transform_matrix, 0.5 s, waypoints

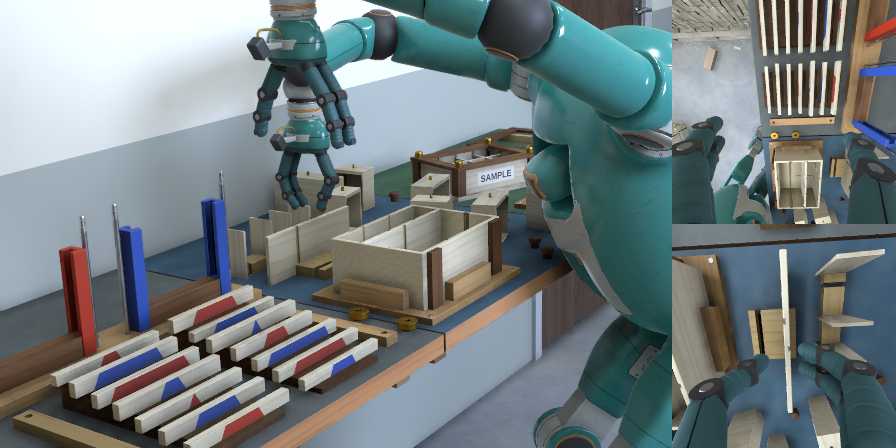R 524 -177 123, 0 0 -100, 70 -71 0, 31, tips 0 -25 146, 12 23 147, -12 24 147. L 583 247 328, -1 0 -100, 63 -77 -1, 126, tips 0 75 145, 12 -74 147, -12 -74 147. Base. Camera 753 1672 598, -14 -95 -27, -99 16 -5
right matrix: 0.713 0.701 -0.003 0.524 0.701 -0.713 0.001 -0.177 -0.001 -0.002 -1.000 0.123; gripper: 0.031; thumb: 0.000 -0.025 0.146; index: 0.012 0.023 0.147; middle: -0.012 0.024 0.147
left matrix: 0.774 0.633 -0.006 0.583 0.633 -0.774 0.005 0.247 -0.002 -0.007 -1.000 0.328; gripper: 0.126; thumb: 0.000 0.075 0.145; index: 0.012 -0.074 0.147; middle: -0.012 -0.074 0.147
base: 0.000 0.000 0.000

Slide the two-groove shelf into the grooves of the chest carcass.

right matrix: 0.713 0.701 0.001 0.527 0.701 -0.713 -0.001 -0.179 0.000 0.001 -1.000 0.112; gripper: 0.021; thumb: 0.000 -0.019 0.146; index: 0.012 0.018 0.147; middle: -0.012 0.019 0.147
